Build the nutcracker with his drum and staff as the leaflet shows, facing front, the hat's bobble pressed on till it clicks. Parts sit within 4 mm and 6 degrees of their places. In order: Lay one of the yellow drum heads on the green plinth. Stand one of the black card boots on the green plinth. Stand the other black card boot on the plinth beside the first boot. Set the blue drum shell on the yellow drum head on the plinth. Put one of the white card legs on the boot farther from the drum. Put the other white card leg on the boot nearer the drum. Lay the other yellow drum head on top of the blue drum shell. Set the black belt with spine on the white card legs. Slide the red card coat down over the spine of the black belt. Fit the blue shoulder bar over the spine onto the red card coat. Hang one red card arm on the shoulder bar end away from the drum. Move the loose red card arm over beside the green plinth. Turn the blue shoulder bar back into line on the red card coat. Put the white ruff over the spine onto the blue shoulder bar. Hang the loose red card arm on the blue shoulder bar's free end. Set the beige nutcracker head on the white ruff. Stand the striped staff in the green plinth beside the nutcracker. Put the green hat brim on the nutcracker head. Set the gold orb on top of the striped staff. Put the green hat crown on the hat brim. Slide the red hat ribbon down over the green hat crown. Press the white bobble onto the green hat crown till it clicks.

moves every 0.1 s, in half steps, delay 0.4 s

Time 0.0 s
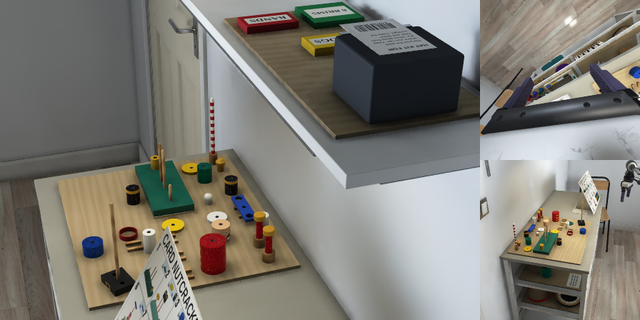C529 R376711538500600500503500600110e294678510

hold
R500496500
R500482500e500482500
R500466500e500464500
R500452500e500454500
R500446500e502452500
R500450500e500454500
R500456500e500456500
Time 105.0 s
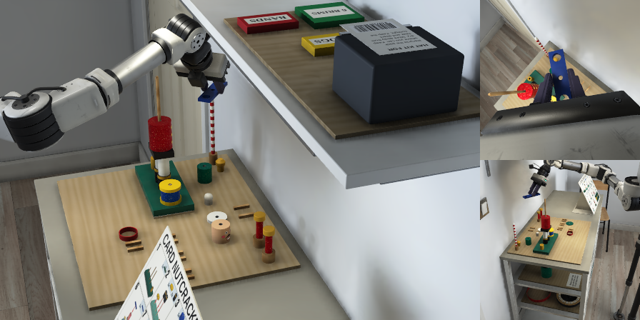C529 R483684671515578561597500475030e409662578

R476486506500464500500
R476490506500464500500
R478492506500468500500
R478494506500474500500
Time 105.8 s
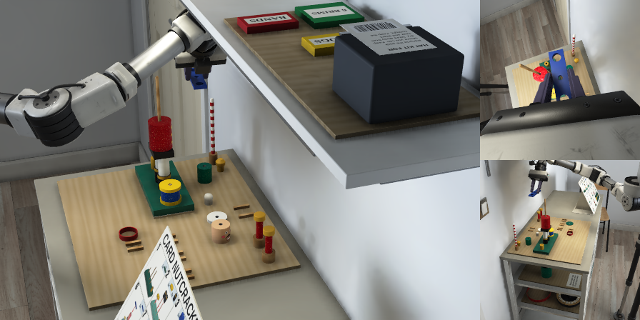C529 R474678674484578561597500526030e415663587

R479500509500500500497
R494502502500500500497
R500500500
hold
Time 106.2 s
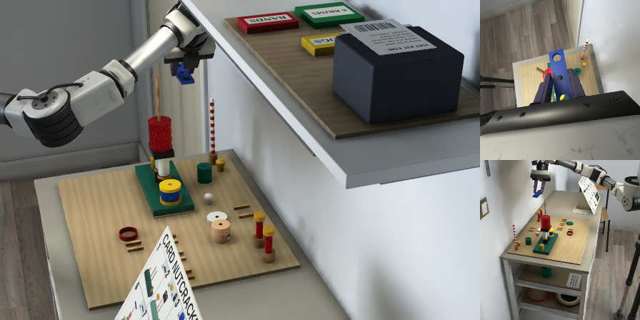C529 R464677677479578559594500533030e414663585

hold
hold
R490500503
R476502506
R459502507
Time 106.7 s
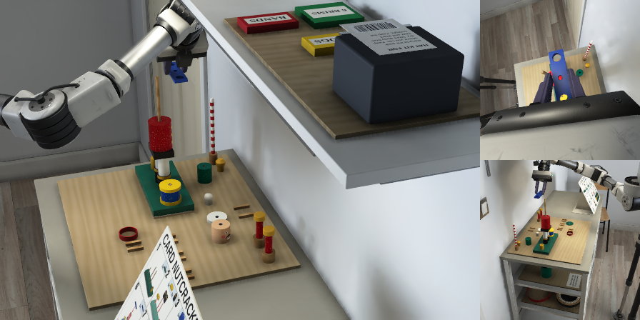C529 R462677678479578559594500533030e414663584

R451502509500500500497
R459504507500500500497e485498481
R474506506500500500497
R488510503
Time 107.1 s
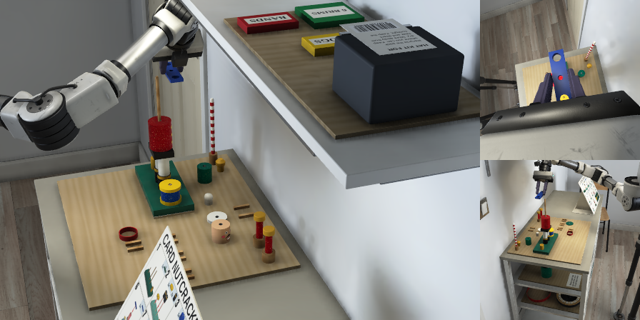C529 R458677679479578559594500533030e413663583

R498516502
R502516500
R500512500
hold
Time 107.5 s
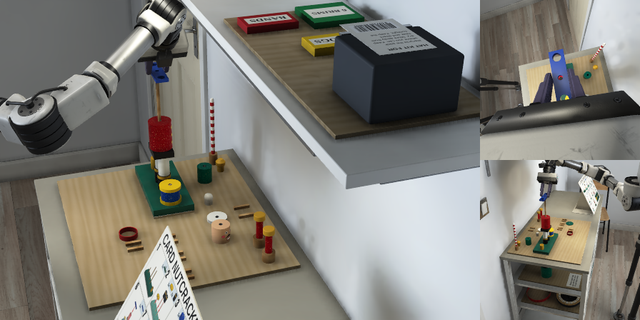C529 R450678680480578559594500533030e410664579

hold
hold
R500512500
R500526500
